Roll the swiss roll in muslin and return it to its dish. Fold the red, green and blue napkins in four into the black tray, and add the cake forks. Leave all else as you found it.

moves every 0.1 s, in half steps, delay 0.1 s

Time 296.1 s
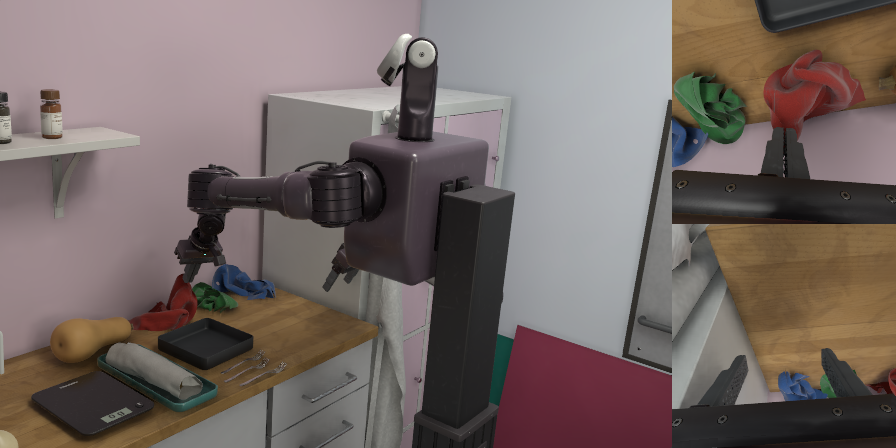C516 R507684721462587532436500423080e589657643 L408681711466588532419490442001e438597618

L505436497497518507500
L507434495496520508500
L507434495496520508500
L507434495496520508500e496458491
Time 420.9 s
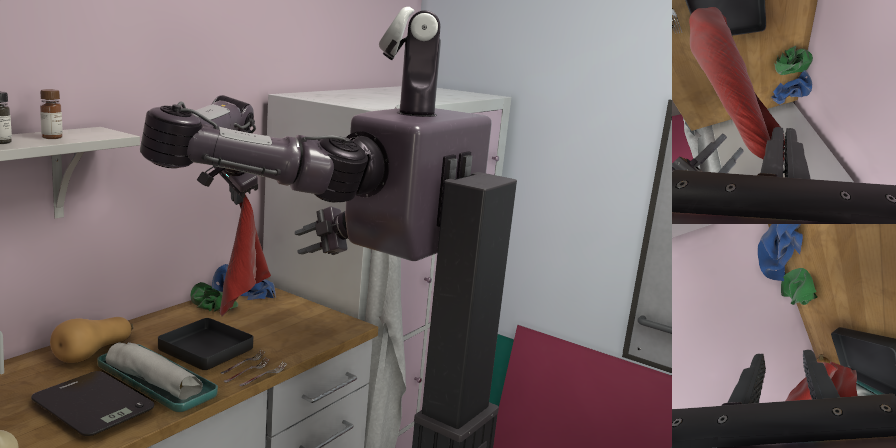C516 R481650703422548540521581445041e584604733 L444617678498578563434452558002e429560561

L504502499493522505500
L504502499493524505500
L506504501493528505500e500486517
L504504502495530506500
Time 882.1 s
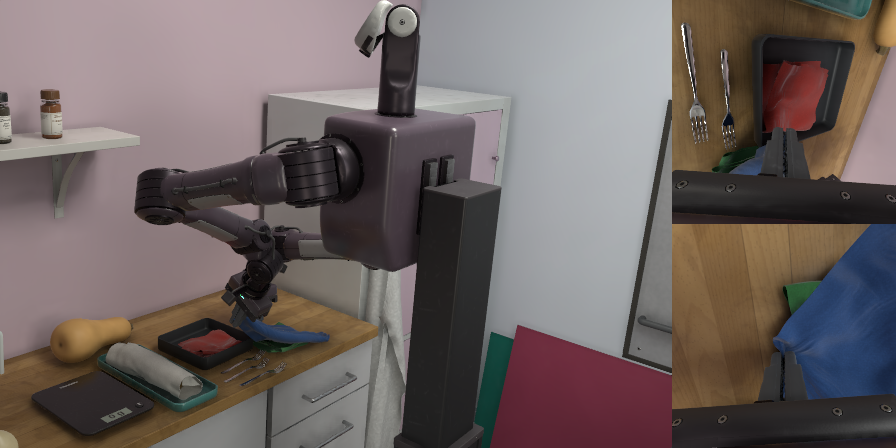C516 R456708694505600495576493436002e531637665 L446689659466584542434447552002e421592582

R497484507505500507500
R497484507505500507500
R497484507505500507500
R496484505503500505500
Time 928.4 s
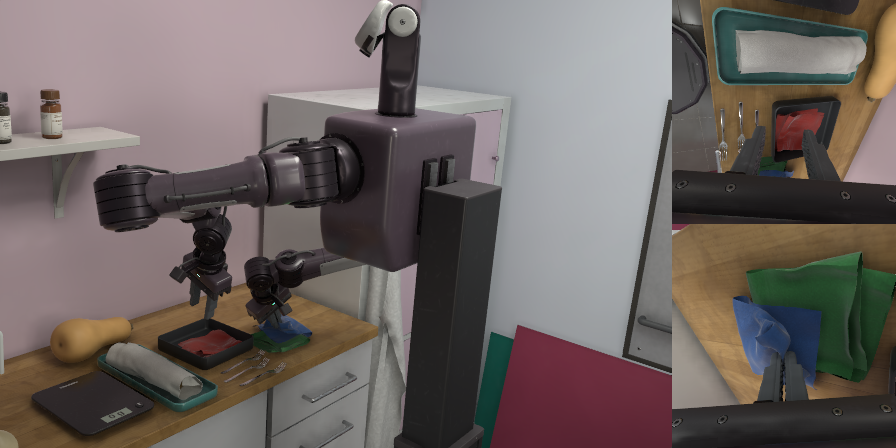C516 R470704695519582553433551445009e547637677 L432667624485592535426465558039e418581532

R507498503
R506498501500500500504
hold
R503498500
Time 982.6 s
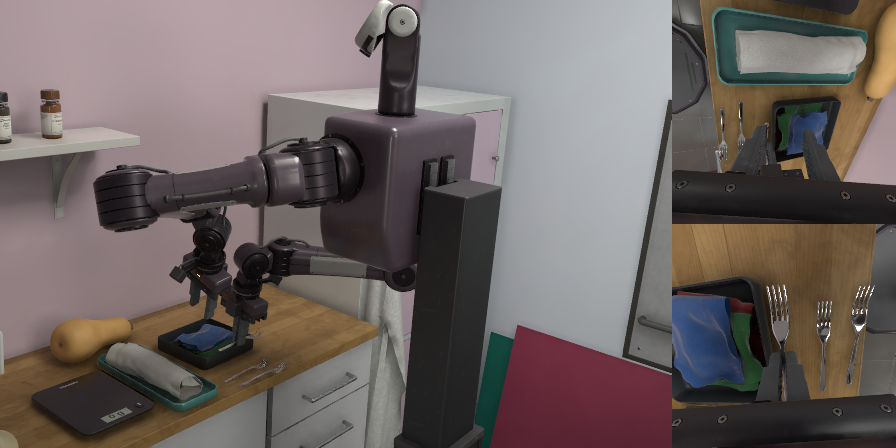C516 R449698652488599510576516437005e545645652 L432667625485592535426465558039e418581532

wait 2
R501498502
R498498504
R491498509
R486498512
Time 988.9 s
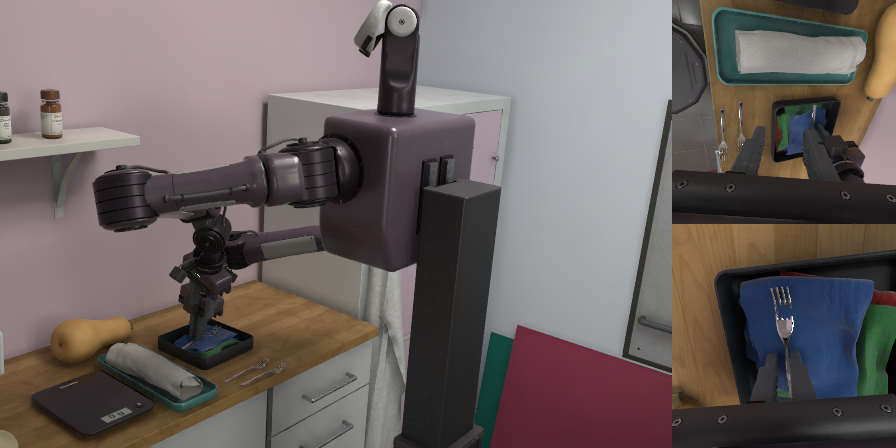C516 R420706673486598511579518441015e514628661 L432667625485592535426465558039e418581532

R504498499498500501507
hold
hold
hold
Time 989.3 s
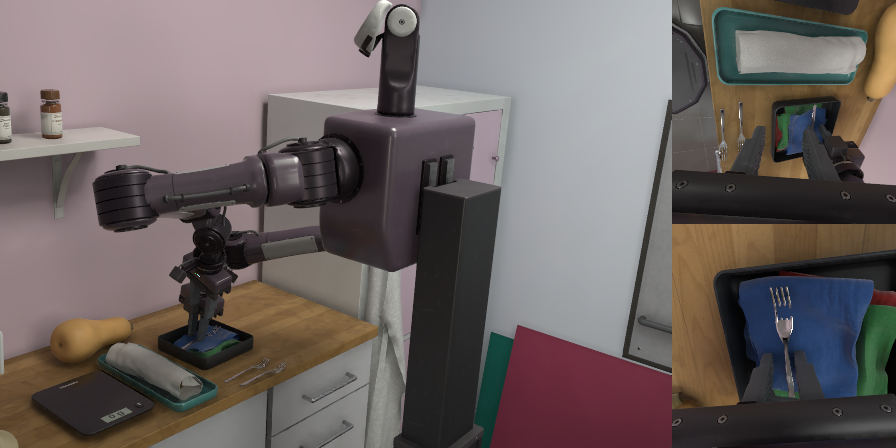C516 R420706673486598511579518441022e515628661 L432667625485592535426465558039e418581532

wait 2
R504496499
hold
R504496499
R504492499
R504488499
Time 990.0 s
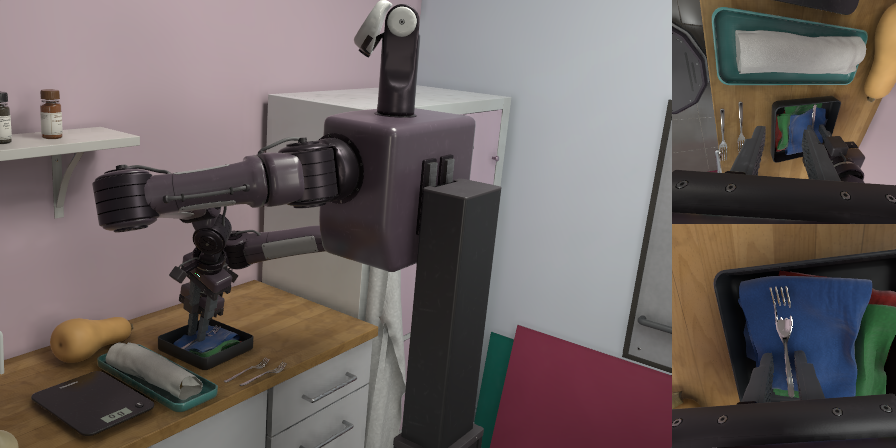C516 R421705673486598511579518441022e515628661 L432667625485592535426465558039e418581532

R506486498
R506482498
R508478497
R508476497
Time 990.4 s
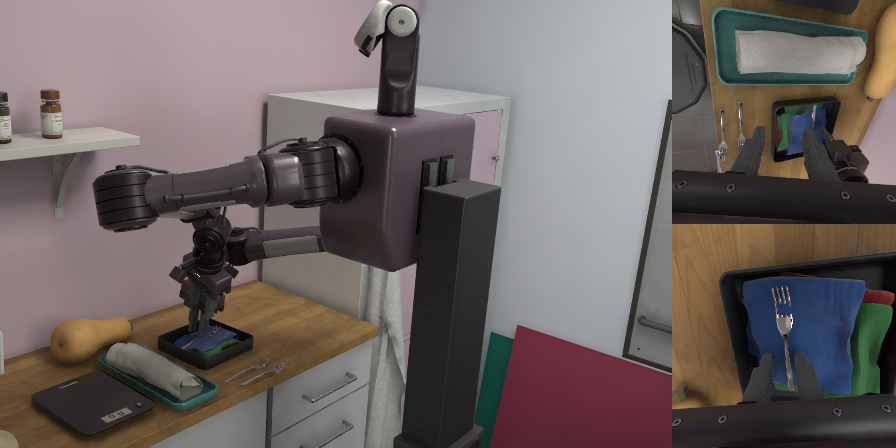C516 R421702672486598511579518441022e516629662 L432667625485592535426465558039e418581532

R508478497
R506480498
R506484498
R504488499
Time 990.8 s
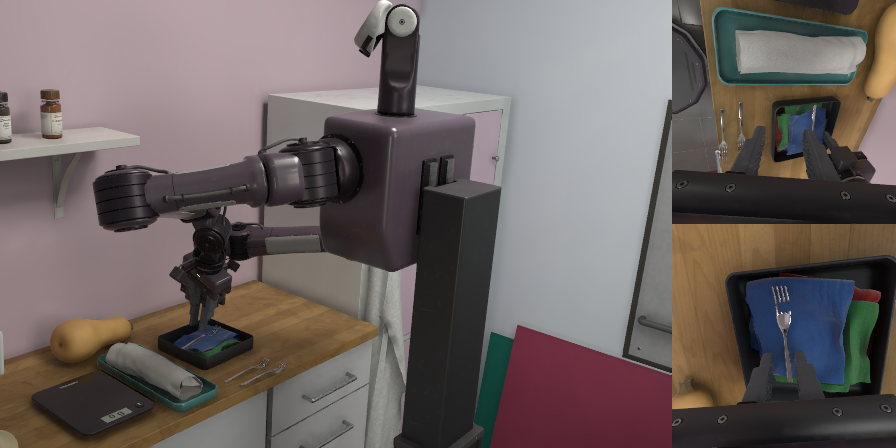C516 R422698672486598511579518441022e518631661 L432667625485592535426465558039e418581532

hold
hold
hold
R508498497
R511496492
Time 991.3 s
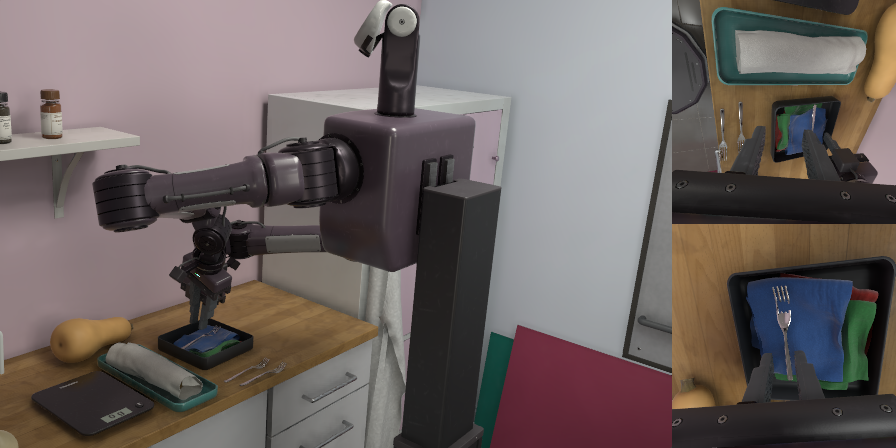C516 R422697672486598511579518441022e518631661 L432667625485592535426465558039e418581532

R519496485
R525496480501502502500
R532496475
R534494471
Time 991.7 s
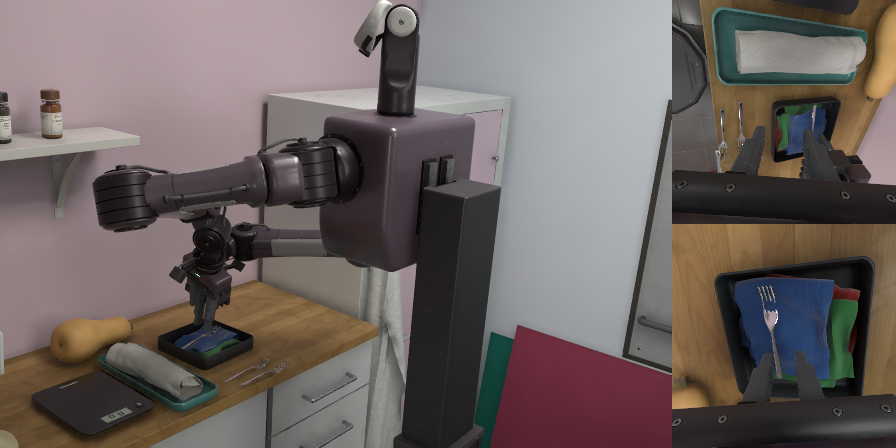C516 R427696667485598511578518441022e524635659 L432667625485592535426465558039e418581532

R536494468500502500500
R539494465
R541494464501502502500
R541496464501502502500
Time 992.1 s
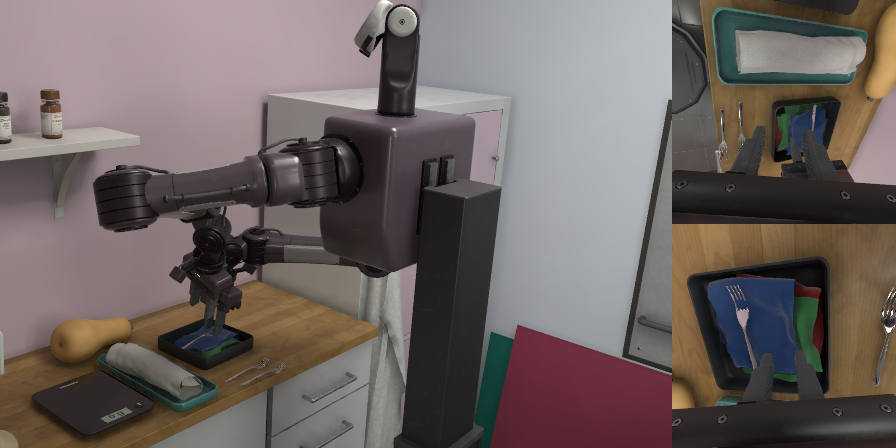C516 R433695661485598512578519440022e529639657 L432667625485592535426465558039e418581532

R539496465500502500500
R536496468500502500500
R533498470500502500500
R530498474500502500500
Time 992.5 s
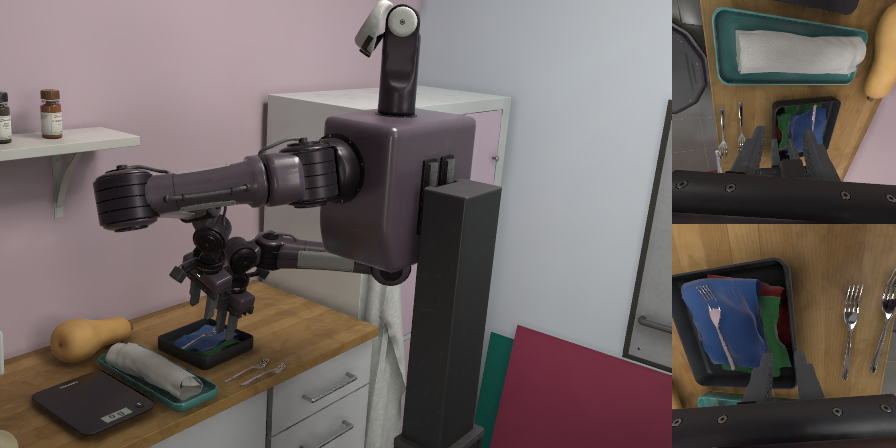C516 R441695653485598513577520439022e537642655 L432667625485592535426465558039e418581532

R529500475
R527502479497502500500
R527506479496502498500
R527508479498502497500
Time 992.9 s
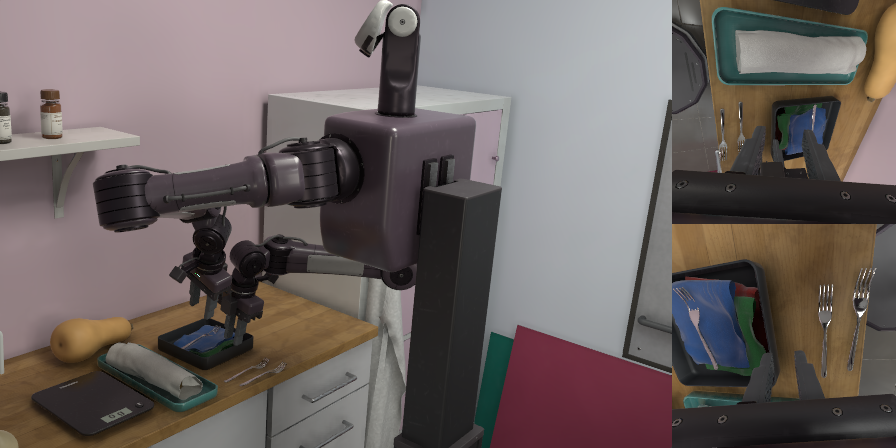C516 R447695648485598512576519437022e543644653 L432667625485592535426465558039e418581532

R526510477498502497500
R524512478498502497500
R522512482496502498500
R520512486496500498500
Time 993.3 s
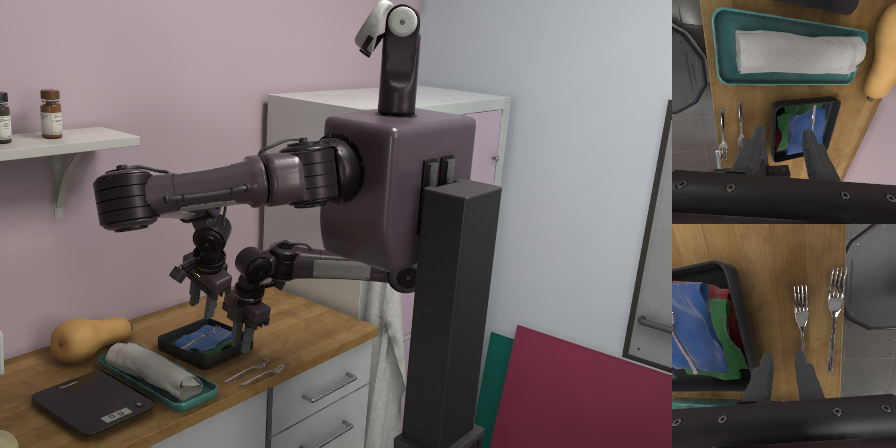C516 R452698643488599510575516436022e546645651 L432667625485592535426465558039e418581532

R516514489498500497500
R511514492498500497500
R507514495498500497500
R506514498
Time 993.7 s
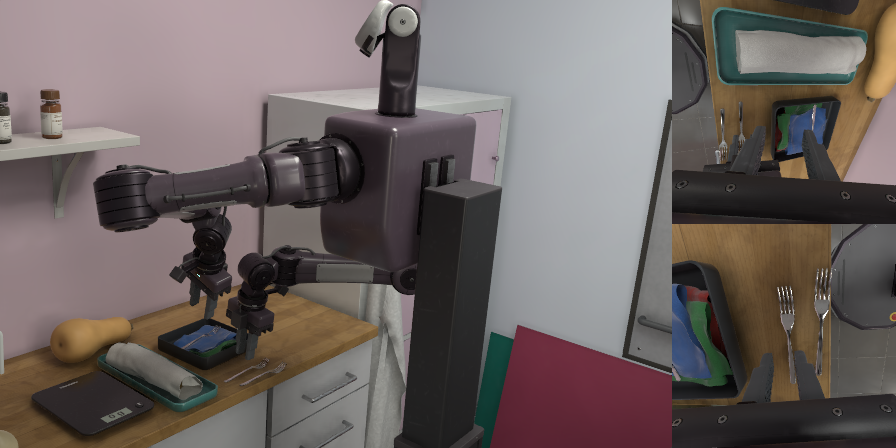C516 R455701641490599508575513436022e548646650 L432667625485592535426465558039e418581532

R504516499499502498500
R504518499497502500500
R503516498497500500500
R504516499499500498500
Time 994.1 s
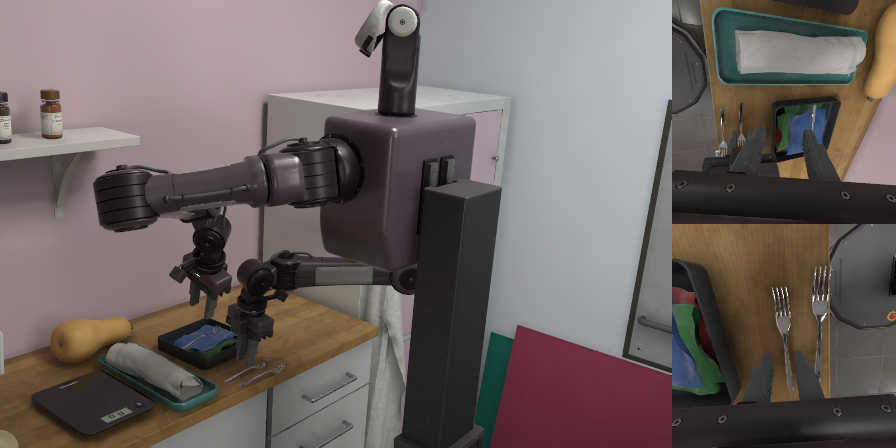C516 R455706640492599506575510435022e548646650 L432667625485592535426465558039e418581532

R503514500499500498500
R503514500
R502512499
R503512500
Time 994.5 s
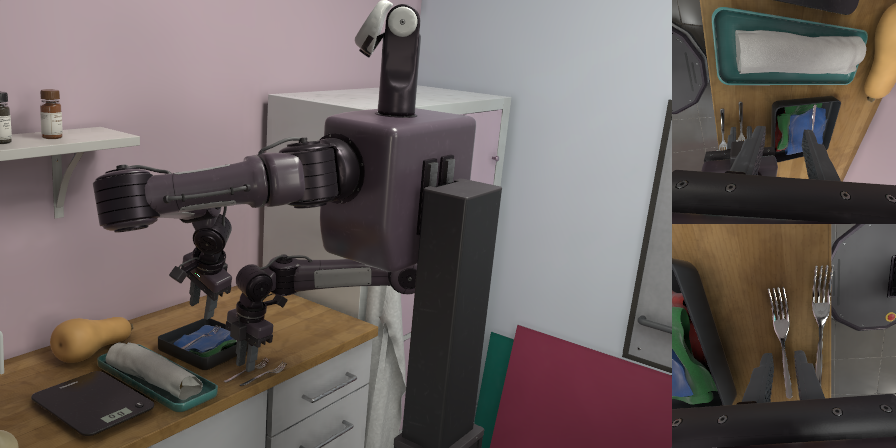C516 R455708640493600506575509435022e547645650 L432667625485592535426465558039e418581532

R503510500
R503508500
R503506500
R503504500
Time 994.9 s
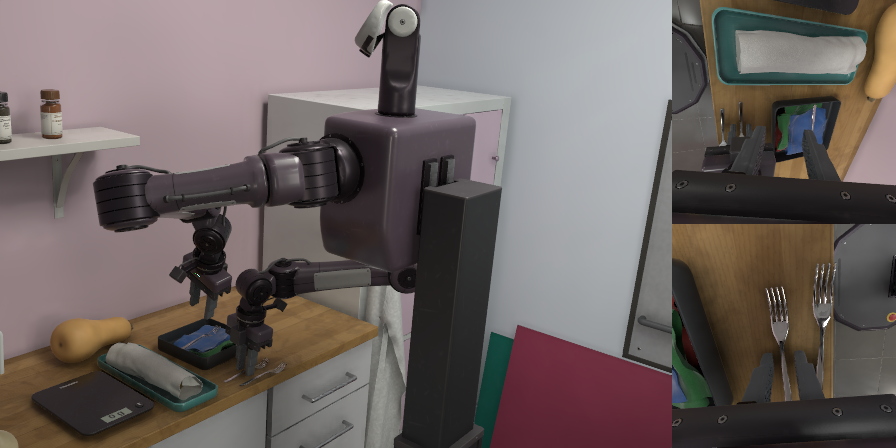C516 R455711640493600506575509435022e546645651 L432667625485592535426465558039e418581532

hold
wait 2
R503500500500500500496
hold
hold
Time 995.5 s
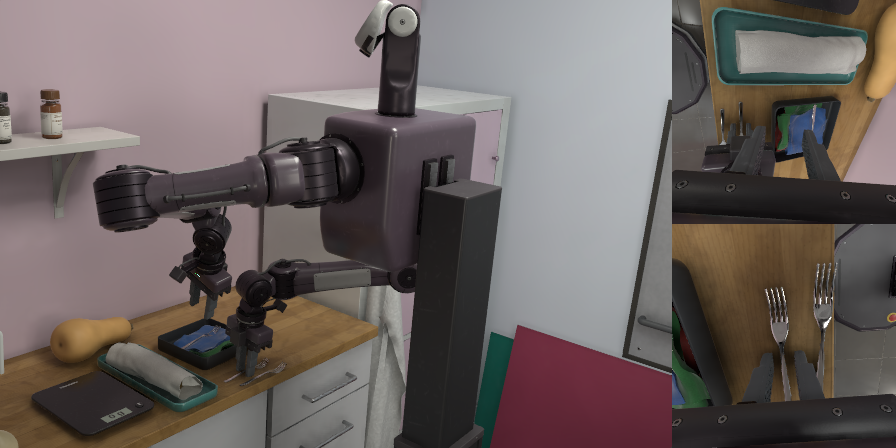C516 R455711640493600506575509435022e546645651 L432667625485592535426465558039e418581532

hold
hold
hold
R503498500500500500495
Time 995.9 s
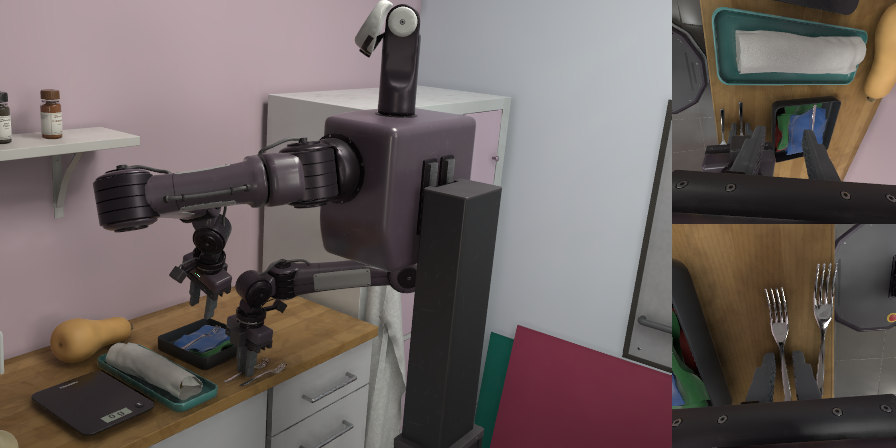C516 R455712640493600506575509435018e546645651 L432667625485592535426465558039e418581532

hold
R504500499500500500497
hold
R503500500
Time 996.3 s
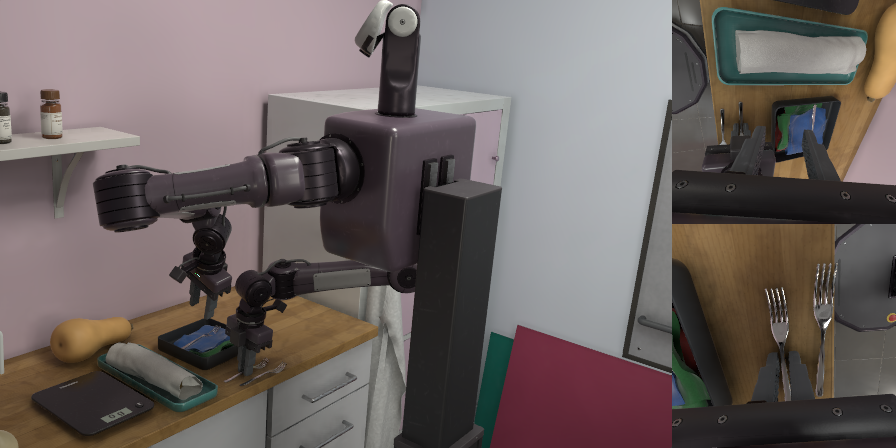C516 R455712640493600506575509435010e546645651 L432667625485592535426465558039e418581532

hold
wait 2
R503500500498500501503
hold
hold
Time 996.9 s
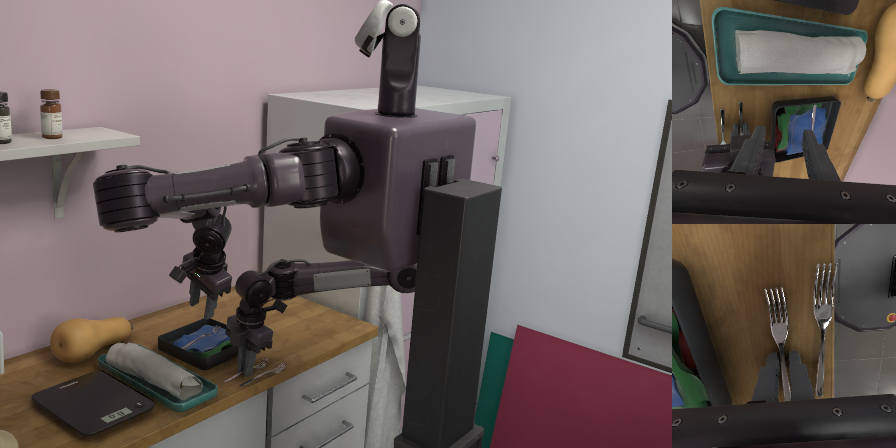C516 R455712640493600505575509435010e546645651 L432667625485592535426465558039e418581532

hold
R504500499500500500496
hold
hold
hold
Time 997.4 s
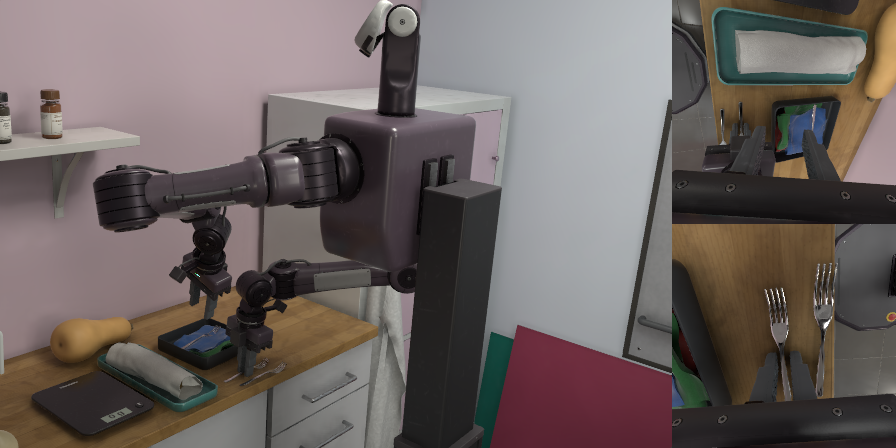C516 R455712640493600505575509435013e546645651 L431667625485592535426465558039e418581532

hold
hold
R503498500500500500497
hold
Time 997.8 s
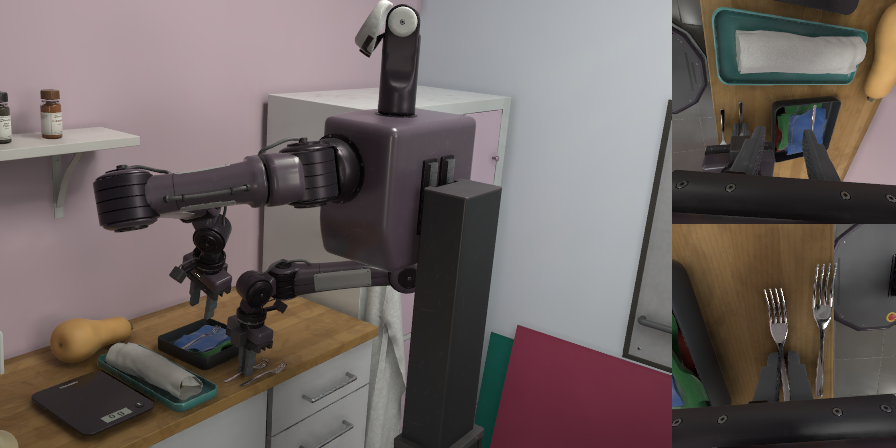C516 R455712640493600505575509435005e547645651 L432667624485592535426465558039e418581532

hold
hold
R500498500501500502497
hold
R503498500500500500500
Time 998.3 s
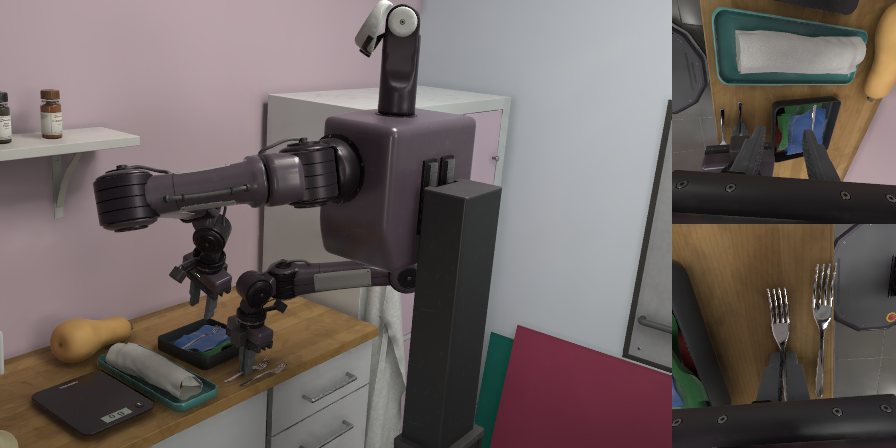C516 R455712640493600506575509435004e546645651 L432667625485592535426465558039e418581532

R503500500500500500505
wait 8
R503498500
hold
R503494500
R503490500
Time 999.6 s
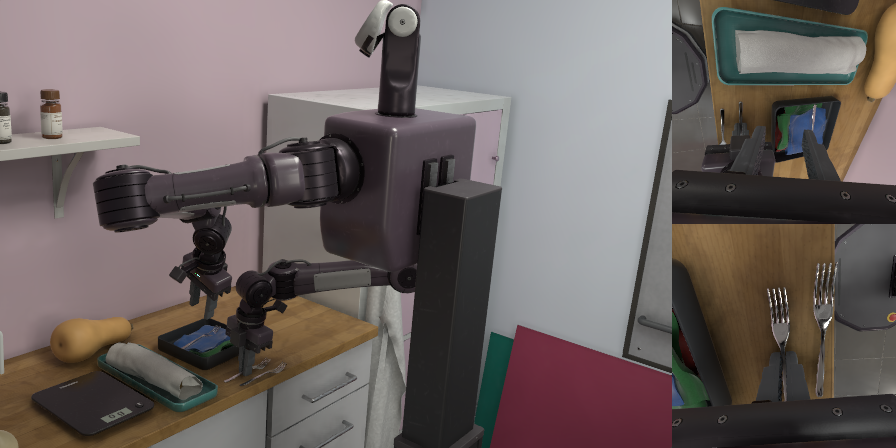C516 R455712640493600506575509435005e546645651 L432667625485592535426465558039e418581532

R503488500
R504488499
R504488499
R503486500
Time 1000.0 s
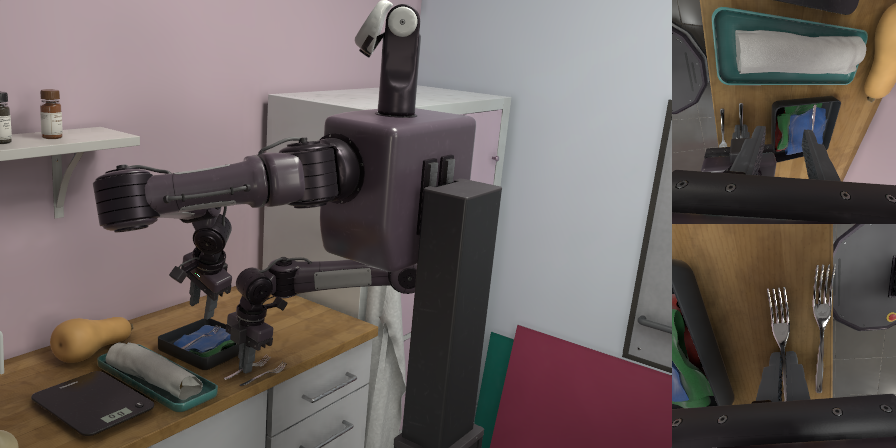C516 R455710640493600506575509435005e547645651 L432667625485592535426465558039e418581532

R502486499
R502486499
R503484500
R501482502
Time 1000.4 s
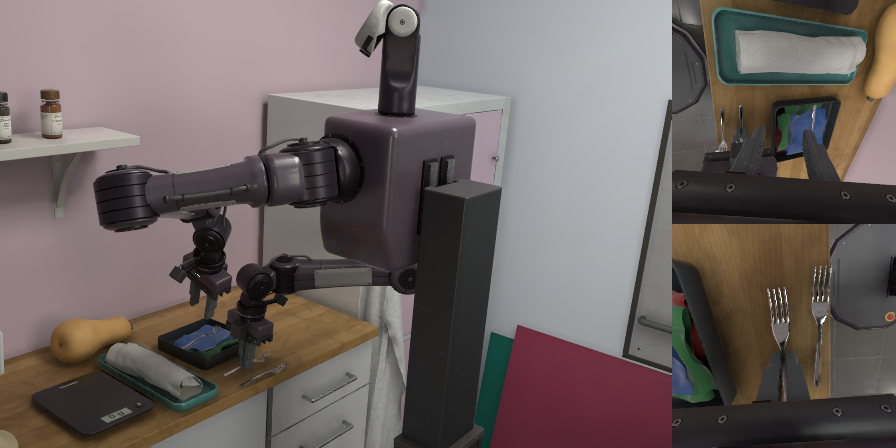C516 R455707640493600506575509435005e547646649 L432667625485592535426465558039e418581532

R500482503501500502500
R500480503502500503500
R500480503503498505500
R498480504505498504500
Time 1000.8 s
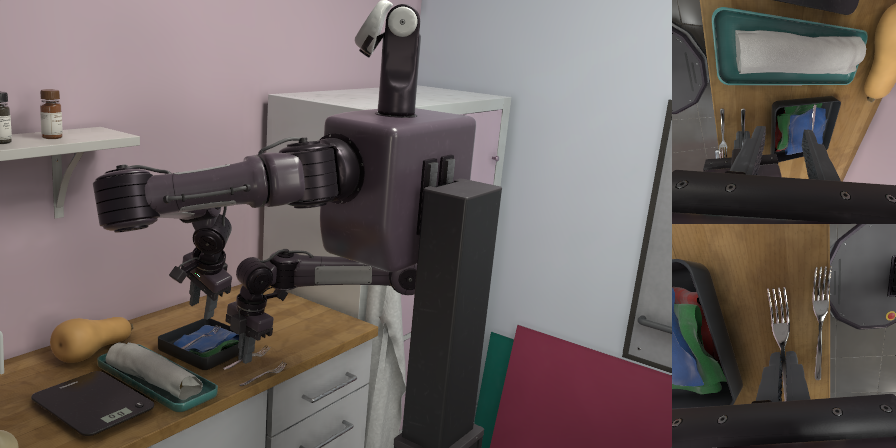C516 R455703641491599506575511435005e548646649 L432667625485592535426465558039e418581532

R496480505
R499482506502500503500
R500484503502500503500
R501490502502500503500
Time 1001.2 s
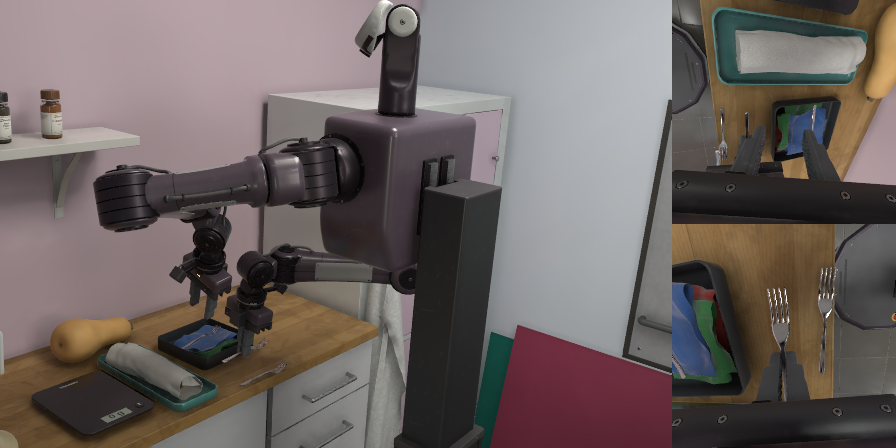C516 R454699641489599509575514436005e548646650 L432667625485592535426465558039e418581532

R501494502
hold
hold
hold
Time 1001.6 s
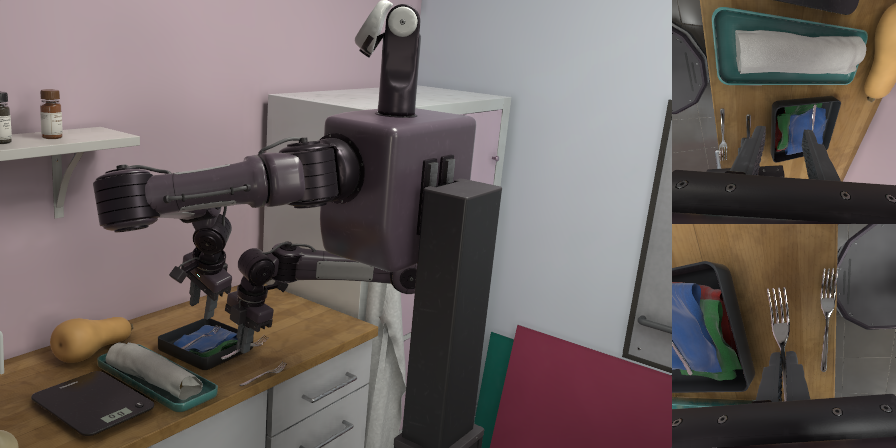C516 R453698642488599510575516436005e548646651 L432667625485592535426465558039e418581532

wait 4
R501500502
R496500505500498500500
R492498510
R489498515
R485496520
